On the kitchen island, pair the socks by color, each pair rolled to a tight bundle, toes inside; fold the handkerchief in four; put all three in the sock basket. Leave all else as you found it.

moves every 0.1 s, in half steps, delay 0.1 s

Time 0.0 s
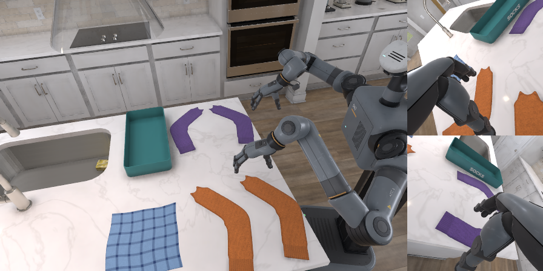C541 R565677501501600500401501513096t517487622i529606624m506607625r482607621e632657571 L536673407500600500599501487096t517513622i529394623m506393625r482393621e608674342

hold
R500494500 L500494500
R500482500e500482500 L500482500e500482500
R500466500e500464500 L500466500e500466500
R502452501e500456500 L503452500e499456502
R503448500e498454499 L503448500e497454500
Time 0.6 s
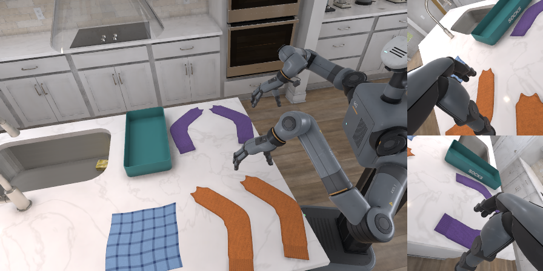C541 R565672501501600500401501513096t517487622i529606624m506607625r482607621e632653571 L536667407500600500599500487096t517513622i529394623m506393625r482393621e608670343

R500458500e498462499 L500458500e499460502
R500462500e500462500 L500462500e500462500
R500462500e500460500 L499462502e500460500
R500466500e502462501 L500464500e501462498
R500478500e503470502 L500476500e504470498
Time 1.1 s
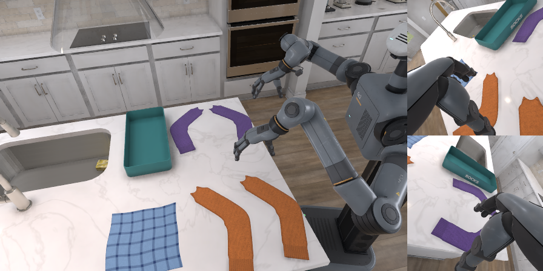C541 R565660501501600500401501513096t517487622i529606624m506607625r482607621e631641571 L536656407500600500599500487096t517513622i529394623m506393625r482393621e607658343

hold
hold
hold
hold
hold
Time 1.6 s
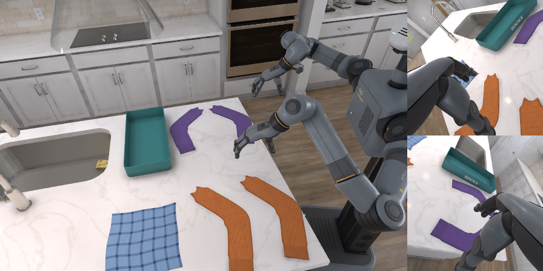C541 R565658501501600500401501513096t517487622i529606623m506607625r482607621e632638571 L536654407500600500599500487096t517513622i529394623m506393625r482393621e608655342

B500500498
B500500489
B500500475
R500500503 L500500503 B500500460
B500500448
